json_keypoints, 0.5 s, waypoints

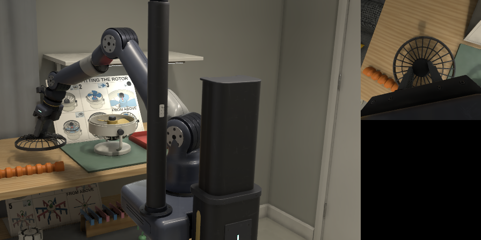R 640 311 954, 32 27 -91, 64 -77 0, 38. Base. Camera -1064 634 1416, 85 -46 -24, -47 -88 3
{"arm": {"points": [602.3, 278.6, 1063.1, 621.8, 333.3, 954.1, 659.2, 288.5, 953.9]}, "base": [0.0, 0.0, 0.000]}

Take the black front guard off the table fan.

{"arm": {"points": [603.4, 278.6, 1000.4, 634.0, 319.9, 891.5, 647.3, 305.0, 891.4]}, "base": [-0.1, 0.0, 0.000]}
